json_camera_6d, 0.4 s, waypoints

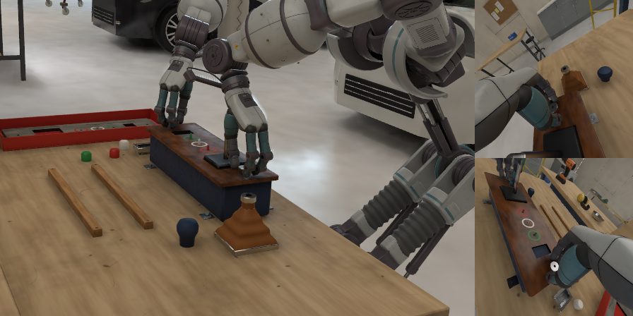R -170 -106 1849, -7 95 31, -41 26 -88, 32, tips 21 32 153, 30 84 154, 6 84 155. L 12 15 1513, -7 95 30, -61 -28 74, 32, tips 22 -31 153, 30 -84 154, 6 -84 154. Base. Camera 606, 6 -95 -31
{"right": {"position": [-0.170, -0.106, 1.849], "rotation": [0.911, 0.186, -0.369, -0.407, 0.258, -0.876], "gripper": 0.032, "thumb": [0.021, 0.032, 0.153], "index": [0.030, 0.084, 0.154], "middle": [0.006, 0.084, 0.155]}, "left": {"position": [0.012, 0.015, 1.513], "rotation": [-0.791, 0.135, -0.597, -0.609, -0.279, 0.743], "gripper": 0.032, "thumb": [0.022, -0.031, 0.153], "index": [0.030, -0.084, 0.154], "middle": [0.006, -0.084, 0.154]}, "base": [0.000, 0.000, 0.000]}

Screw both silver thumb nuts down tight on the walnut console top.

{"right": {"position": [-0.170, -0.106, 1.849], "rotation": [0.908, 0.185, -0.377, -0.415, 0.257, -0.873], "gripper": 0.029, "thumb": [0.021, 0.034, 0.153], "index": [0.030, 0.082, 0.154], "middle": [0.006, 0.082, 0.155]}, "left": {"position": [0.013, 0.015, 1.512], "rotation": [-0.792, 0.133, -0.595, -0.606, -0.280, 0.744], "gripper": 0.031, "thumb": [0.022, -0.033, 0.153], "index": [0.030, -0.083, 0.154], "middle": [0.006, -0.082, 0.154]}, "base": [0.000, 0.000, 0.000]}
